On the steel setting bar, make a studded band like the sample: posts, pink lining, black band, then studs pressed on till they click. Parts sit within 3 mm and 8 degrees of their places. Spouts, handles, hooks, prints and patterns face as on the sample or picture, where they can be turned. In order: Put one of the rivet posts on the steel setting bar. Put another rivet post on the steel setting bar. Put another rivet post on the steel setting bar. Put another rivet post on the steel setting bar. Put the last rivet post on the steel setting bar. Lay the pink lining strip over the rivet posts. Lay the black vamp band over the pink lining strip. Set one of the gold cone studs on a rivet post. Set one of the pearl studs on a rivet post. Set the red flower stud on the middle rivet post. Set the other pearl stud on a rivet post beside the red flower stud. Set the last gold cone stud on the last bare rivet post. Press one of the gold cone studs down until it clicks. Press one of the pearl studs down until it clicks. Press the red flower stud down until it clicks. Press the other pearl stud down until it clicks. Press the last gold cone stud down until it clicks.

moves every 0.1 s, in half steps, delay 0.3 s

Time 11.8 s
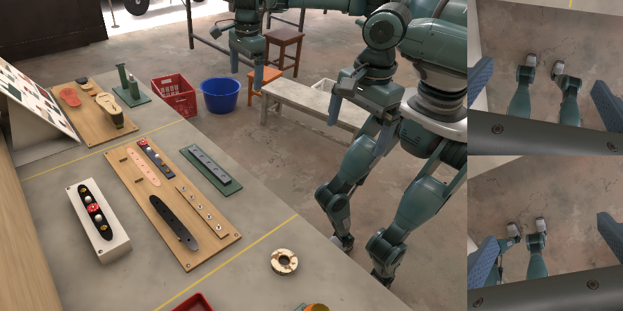C540 R510602454500600499448501585110e534563524 L561595377499600500448500585110e626550340

hold
B503499501
B511496503
B522493505
B533490507
B542487509
B549484511
B555482513
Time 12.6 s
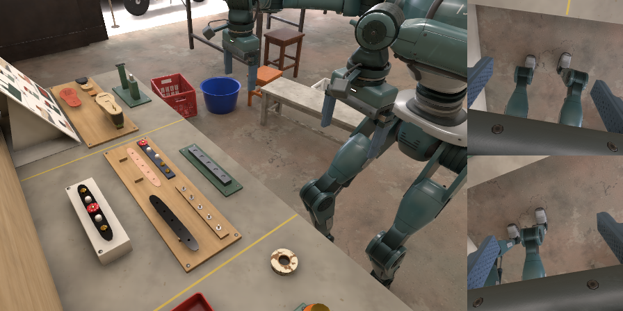C540 R503601451500600499447501585110e529563522 L556595375499600500447500585110e623550338

B560482514
B562481514
B562481514
B560481514
B556483513
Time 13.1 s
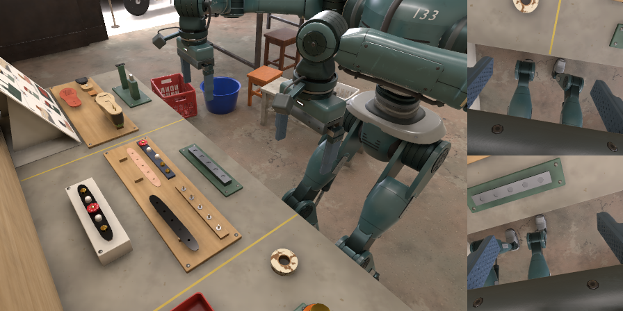C540 R474602436500600499443501582110e498563509 L530595363499600500443500582110e600550330

B549485512
B542487510
B533489508
B524492506
B513496503
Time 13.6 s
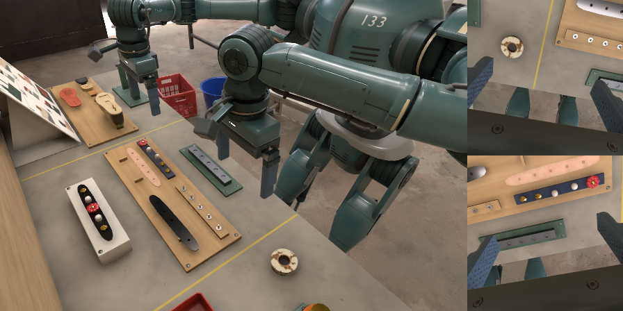C540 R444602419500600499439501579110e464563492 L504595348500600500439500579110e574550319

hold
hold
hold
hold
hold
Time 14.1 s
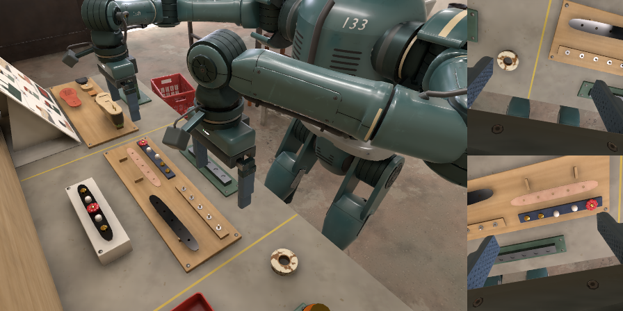C540 R436602414500600499438501578110e452563486 L496595344499600500438500578110e566550315

hold
hold
E497507
E487529
E474560
E463586
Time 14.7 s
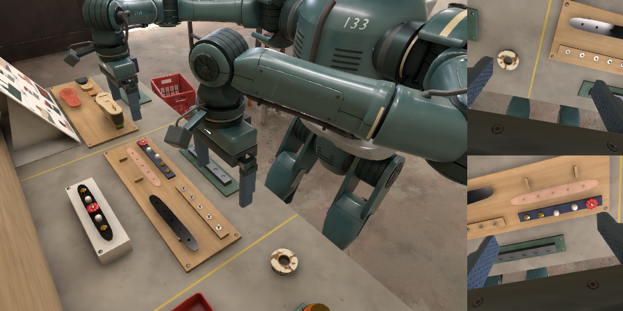C540 R436602414500600499438501578110e452563486 L497595344499600500438500578110e566550315

E460593
E467578
E480548
hold
hold
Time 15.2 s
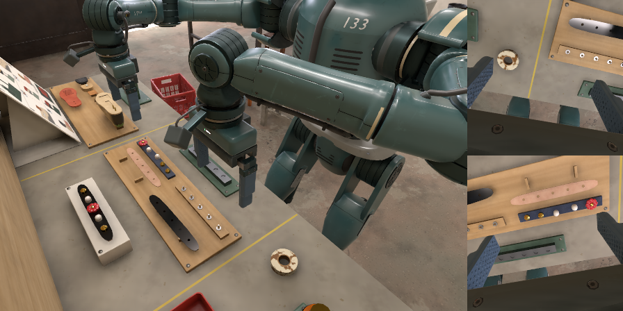C540 R436602414500600499438501578110e452563486 L496595344499600500438500578110e566550315

hold
hold
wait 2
R510504492500508500460 L513500496
R520510479500516500460 L528500491
R538520463500530500460 L552500482
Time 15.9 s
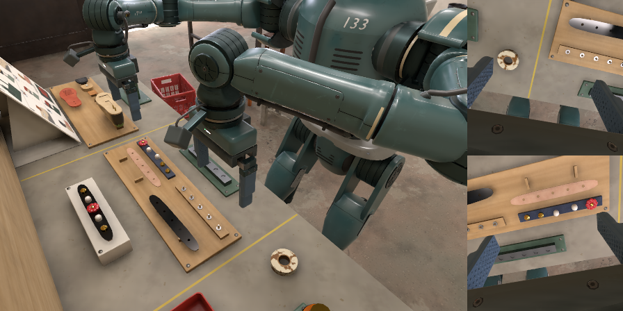C540 R436602414500600499438501578110e452563486 L496595344499600500438500578110e566550315

R555528448500544500460 L574500476
R567536436500556502460 L594500467
R575540427500564502460 L607500464
R582542422500568500460 L613500463
R582540422500568500468 L613500463
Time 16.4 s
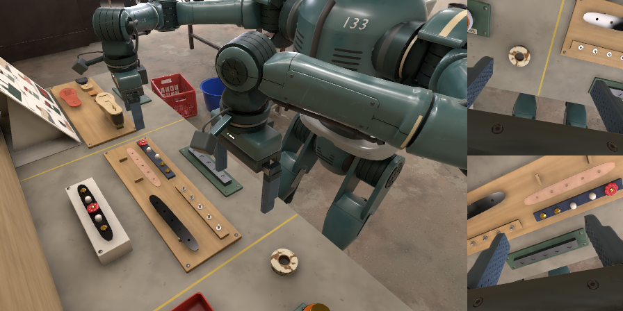C540 R444606406500600499457501590081e451565480 L507595341499600500438500578110e576551310

R580542424500568500500 L613500463
R580542424500568502500 L611500462
R580542422500568502500 L598500466
R578540423498568502500 L583498471
R567538436498564500500 L559498481
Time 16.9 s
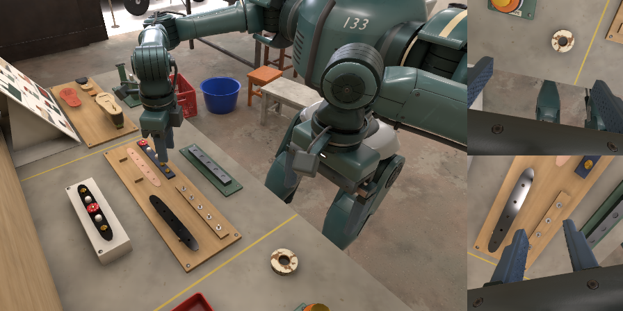C540 R466617386500600500518500598036e453572459 L537595331499600500438500578110e609554307

R555534448498560500500 L535500488
R540534461498544502500 L515500495
R528538471500524502500
R520546479500510500500 L500500500
R515554487
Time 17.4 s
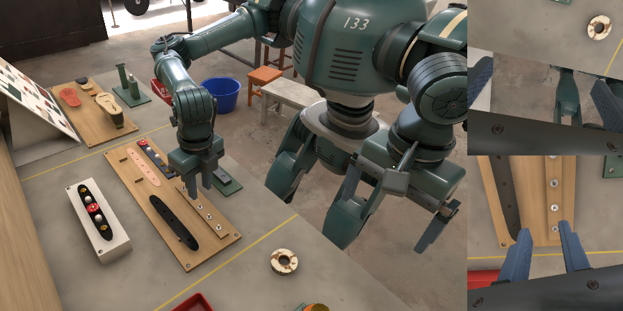C540 R486628367500600500571500570031e462579438 L557595324499600500438500578110e630557313

R507548493
R502536498
R500518500
hold
hold
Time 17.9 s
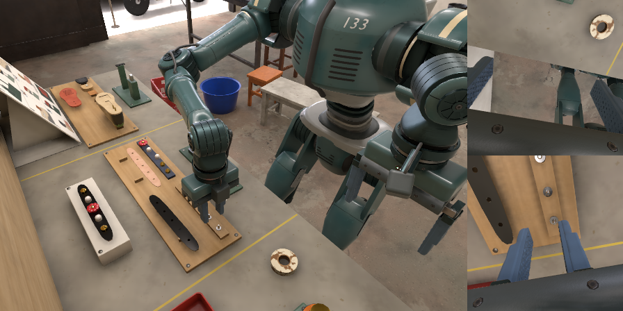C540 R491640362500600501579500562031e467585433 L558595324499600500438500578110e631557313

R504508501500500500484
R507518503
R511526504
R511528506
R507526503498500500500
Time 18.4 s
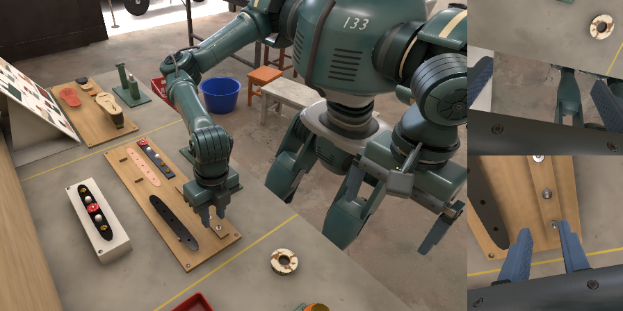C540 R492644362500600500579500562025e468586433 L558595324499600500438500578110e631557313

R502518502
R500508500
hold
hold
R500500500500500500486
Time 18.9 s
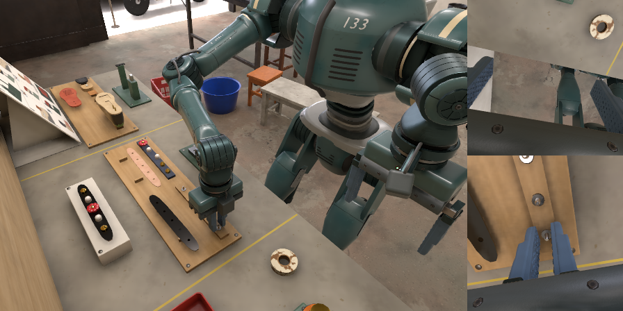C540 R494650363500600499579500562015e468590434 L558595324499600500438500578110e631557313

hold
hold
hold
R500498500
R500486500
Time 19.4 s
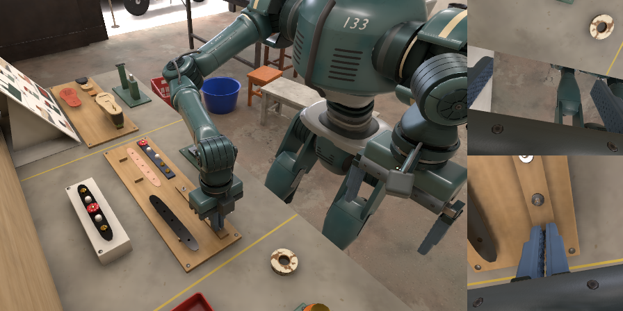C540 R494650363500600499579500562004e469590434 L558595324499600500438500578110e631557313

R499472506
R493462525
R486460550
R478476579502502498500
R473494599
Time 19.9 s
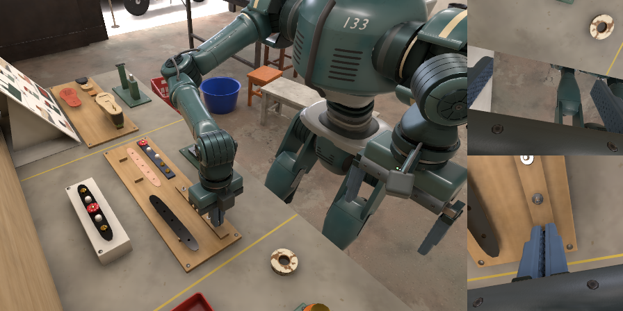C540 R493646364500600499579501562003e468589434 L558595323499600500438500578110e631557313

R471500608
R470500610
R471502608
R471502608
R471500608
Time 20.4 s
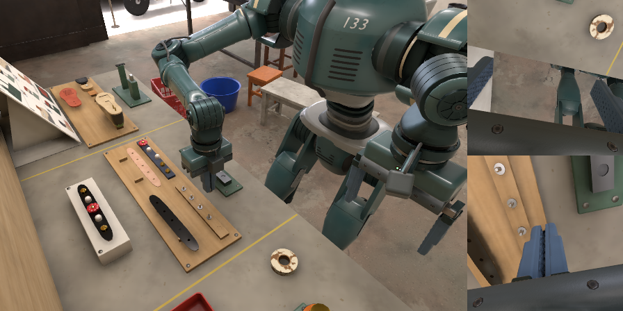C540 R486641388500600499579501561003e458586455 L558595324499600500438500578110e631557313

R469500608500500498500
R470500604
R473502599
R478510581
R484518560
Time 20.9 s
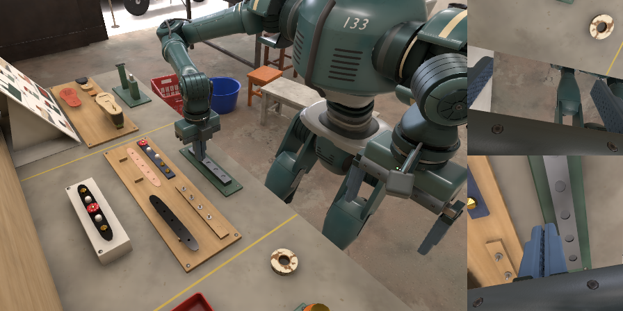C540 R478641418500600499579501561003e455582487 L558595324499600500438500578110e631557313

R492526533
R495528513
R497518504
hold
hold
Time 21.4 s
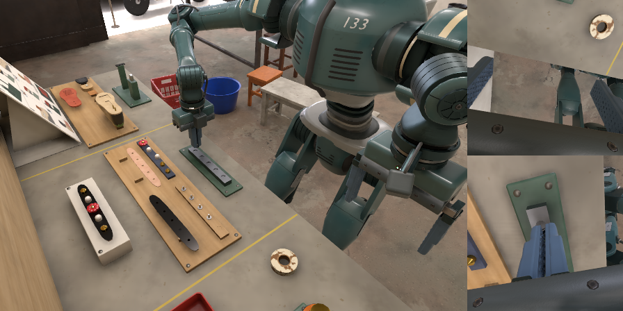C540 R473646434500600500579500561004e461577508 L558595324499600500438500578110e631557313

R494504497
R491510496
R493512497
R498512500
hold
hold
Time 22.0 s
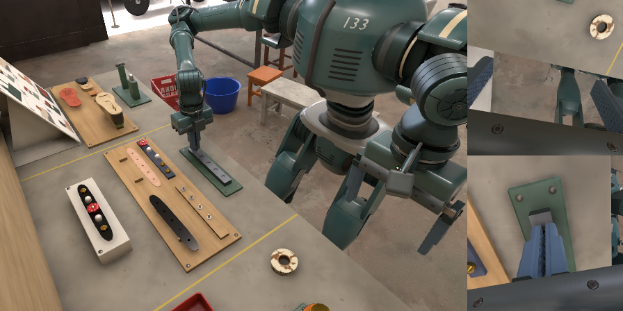C540 R472648434500600500579500561004e461578507 L558595324499600500438500578110e631557313

hold
R500500500
hold
hold
hold
R500500500500500500510
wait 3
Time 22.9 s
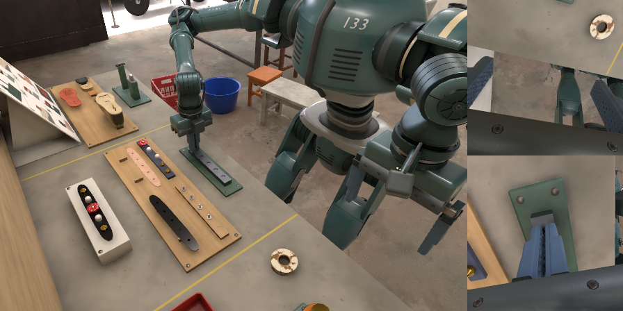C540 R472649434500600500579500561004e461579507 L558595324499600500438500578110e631557313

R500496500
R500484500
R504472491
R508464469
R513466441500500500510
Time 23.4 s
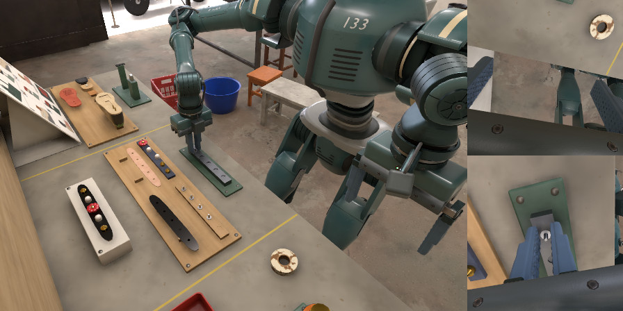C540 R472649434500600500579500561014e461578507 L558595324499600500438500578110e631557313

R521480414
R524494397
R525500393
R525500393
R527500393
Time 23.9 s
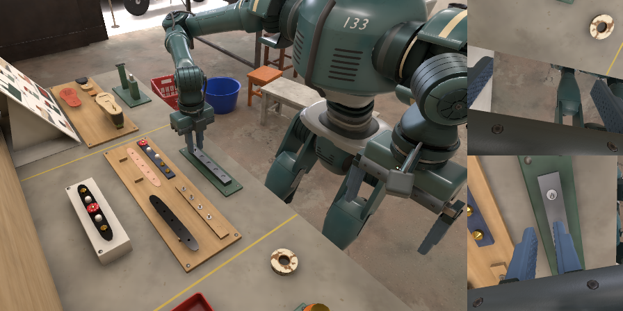C540 R475641422500600499579500561024e457581495 L558595324499600499438500578110e631557313

R527500393500500502500
R525500393
R524502397
R522504408
R516508428
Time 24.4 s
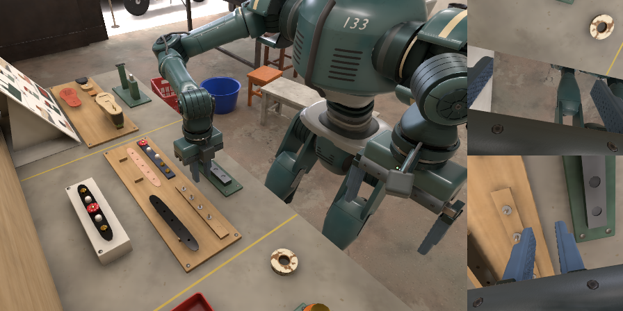C540 R482641392500600500579500561024e456587463 L558595324499600499438500578110e631557313

R508518459
R503524484
hold
hold
R500500500
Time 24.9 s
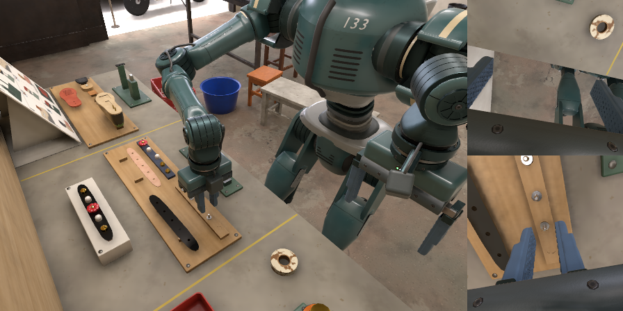C540 R487643371500600500579500561024e463588442 L558595323499600499438500578110e631557313

hold
R500504500500500500491
R498514500
R498520500
R498520500
R500516500
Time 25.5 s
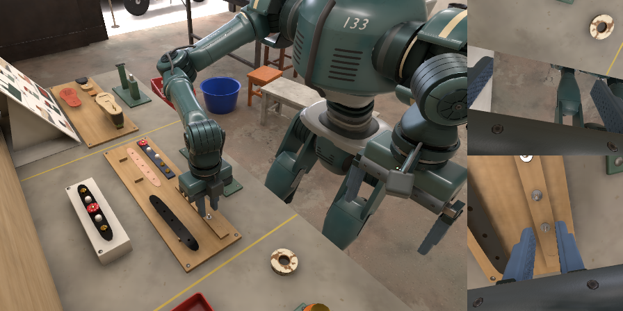C540 R488646371500600500579500561021e464589442 L558595324499600500438500578110e631557313

hold
hold
R500500500500500500486
hold
hold
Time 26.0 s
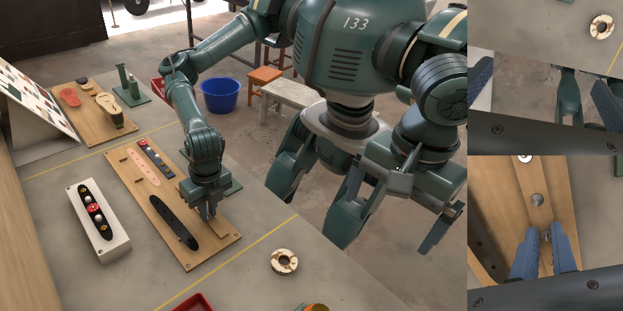C540 R487650370500600500579500561015e464591442 L558595324499600500438500578110e631557313

hold
R500498500
R500488500
R500476502
R497466518
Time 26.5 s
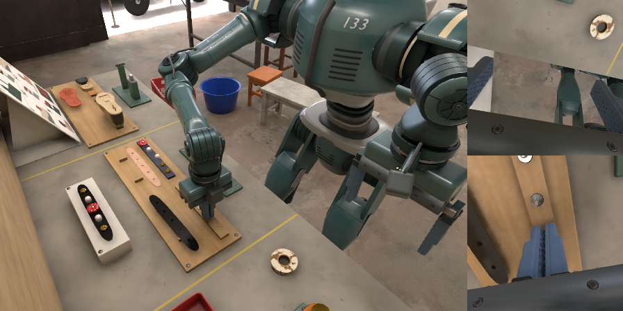C540 R487650370500600500579500561003e464591442 L558595324499600500438500578110e631557313

R493458537
R489470565
R484488591
R482500604
R481500606
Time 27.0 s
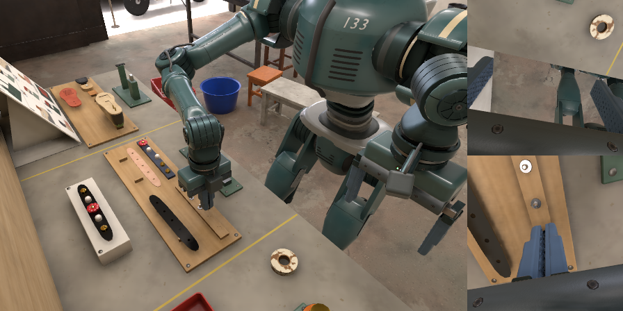C540 R487643374500600500579500561003e461588446 L558595323499600500438500578110e631557313

R483502607
R483502607502500498500
R482502602
R483502597500500498500
R486508581
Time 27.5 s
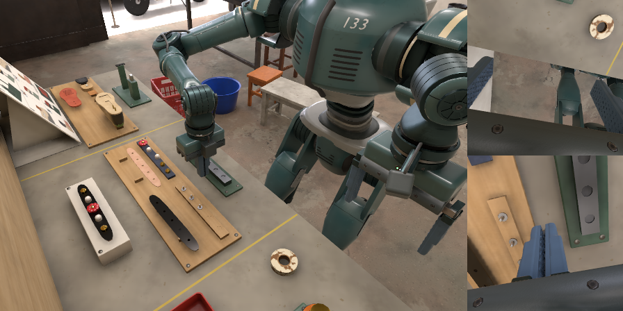C540 R482641402499600499579501561003e455586473 L558595324499600500438500578110e631557313

R491516559
R494524533
R497528514
R499520504
hold
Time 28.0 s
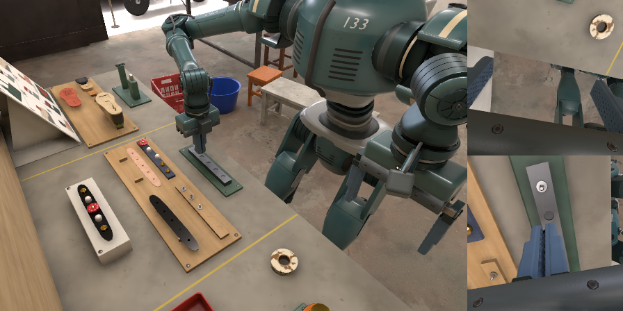C540 R477643425500600499579500561003e458581498 L558595324499600500438500578110e631557313

hold
R500506500
R500510500
R502512500
R502510498
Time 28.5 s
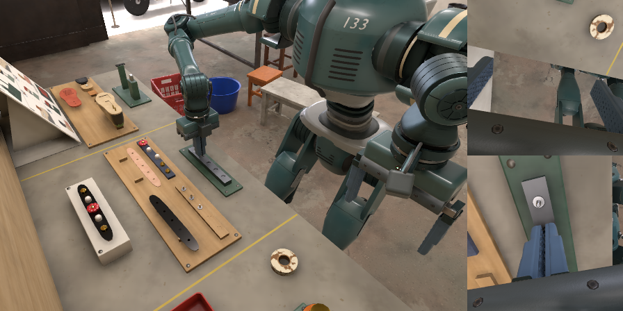C540 R477647427500600500579500561003e459582500 L558595324499600500438500578110e631557313

R500506498
hold
hold
R500502500500500500510
hold
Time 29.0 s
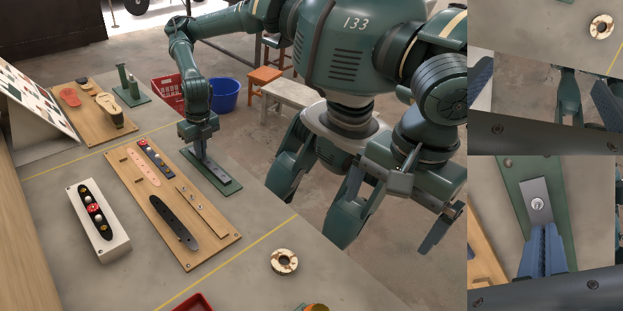C540 R477649427500600500579500561003e459583499 L558595324499600500438500578110e631557313

hold
hold
R498494500
R498482500
R500468490
R502460470
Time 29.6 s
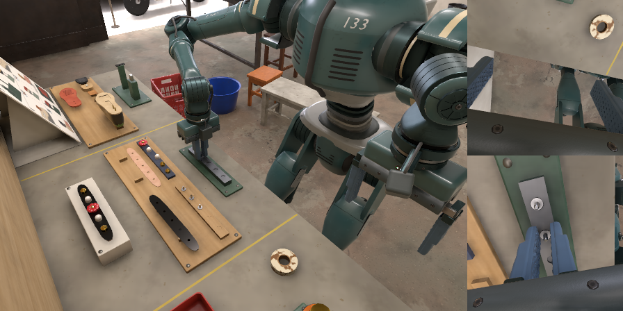C540 R477650427500600500579500561013e459583499 L558595324499600500438500578110e631557313

R505466442500500500511e481498439
R506484416
R507496402
R508500398
R508500396
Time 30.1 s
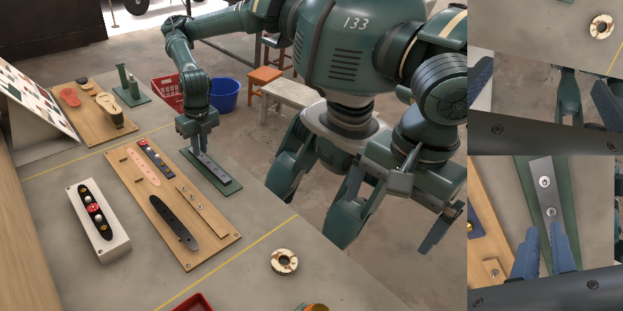C540 R478642420500600500579500561013e456582493 L558595324499600499438500578110e631557313

R508500396500500502500
R506502403
R506506416
R504512440
R500520469
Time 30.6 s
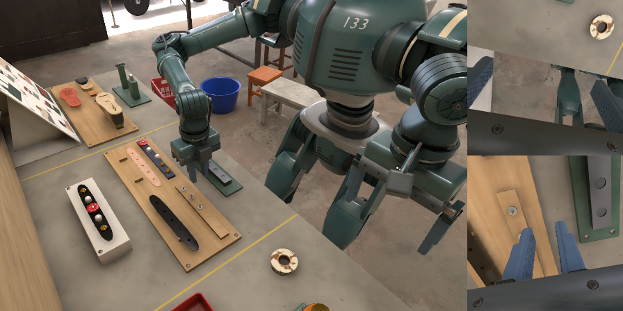C540 R480641392500600500579500561024e456586464 L558595324499600499438500578110e631557313

R500520492
R500510498
hold
hold
hold
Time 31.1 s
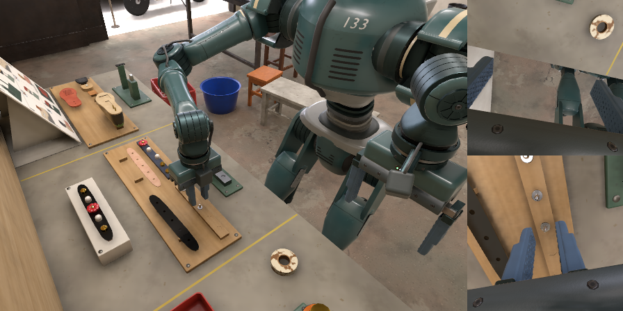C540 R481645379500600500579500561024e460588451 L558595324499600499438500578110e631557313

R498510502500500500491
R498520500
R500522500
R500518500
R500510500
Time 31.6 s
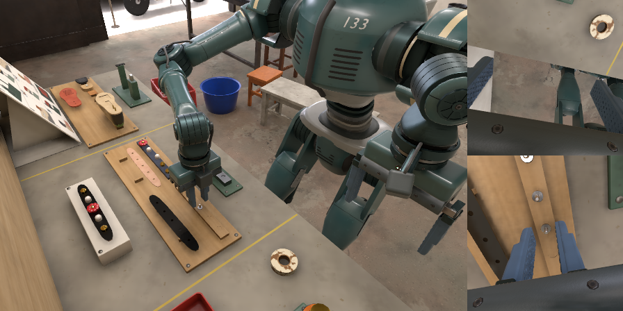C540 R481647379500600500579500561019e460588451 L558595324499600500438500578110e631557313

R500504500
hold
R500500500500500500485
hold
hold
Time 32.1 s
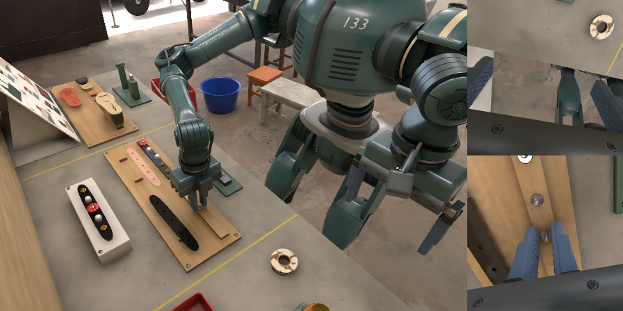C540 R481650378500600500579500561015e460590451 L558595324499600500438500578110e631557313

hold
R500498500
R500488500
R500476502
R501462516
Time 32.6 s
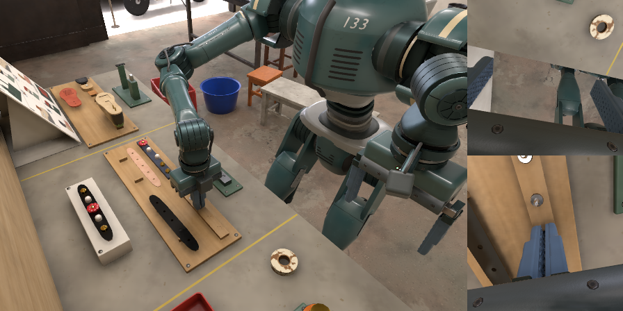C540 R481650378500600500579500561003e460590451 L558595324499600500438500578110e631557313

R501458535
R504472564
R505490589
R505500601
R505502603
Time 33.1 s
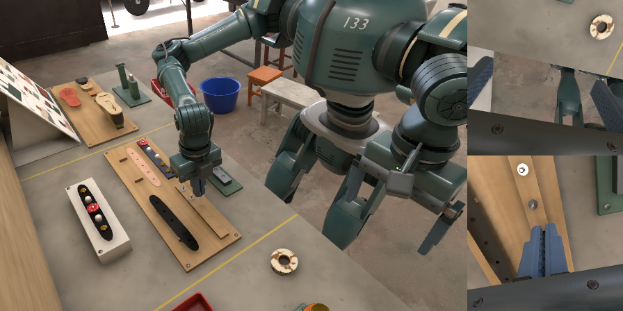C540 R481642384500600499579500561003e458587454 L558595323499600500438500578110e631557313

R506502597
R505504589
R504512572
R502520551500500498500
R501526527
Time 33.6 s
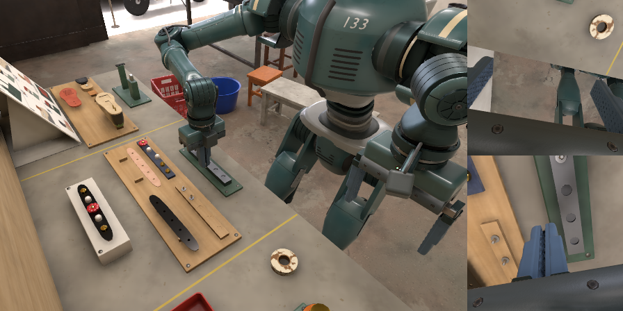C540 R482641410499600499579501561003e455585479 L558595324499600500438500578110e631557313

R500526510
R500516502
hold
hold
R500506498
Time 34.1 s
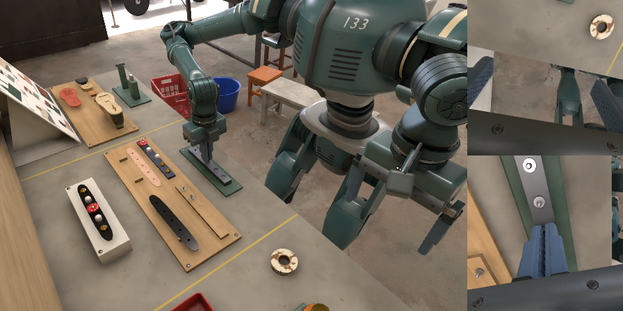C540 R483647420500600500579500561003e457585491 L558595324499600500438500578110e631557313

R502510498
R502512500
R500510500
R500506500
hold
hold
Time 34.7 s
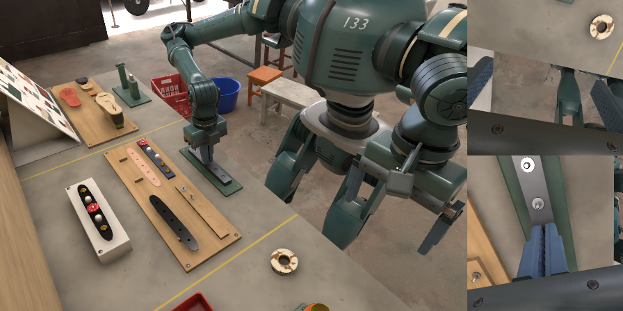C540 R483649420500600500579500561003e457586491 L558595324499600500438500578110e631557313

R500502500500500500510
hold
hold
hold
R500494500
R500484500
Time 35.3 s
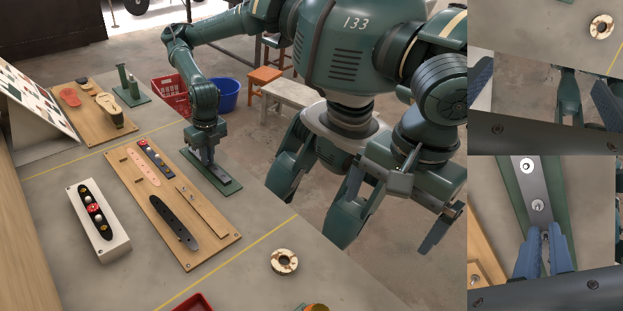C540 R483650420500600500579500561013e457586491 L558595324499600500438500578110e631557313

R498470489
R493458474
R487464451500500500511
R482484423
R477496406
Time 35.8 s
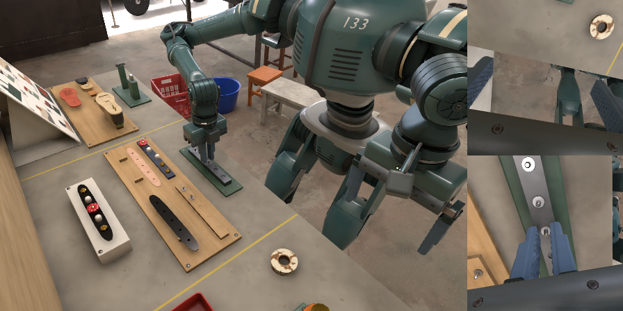C540 R483646419500600499579500561013e457585490 L558595324499600500438500578110e631557313

R476500404
R479502410
R480506423
R486512444500500502500
R493522472
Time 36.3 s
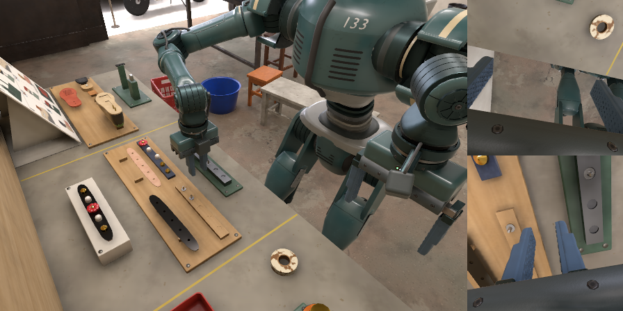C540 R478641399500600500579500561024e455586471 L558595323499600499438500578110e631557313

R498520491
hold
hold
hold
R498510502500500500491
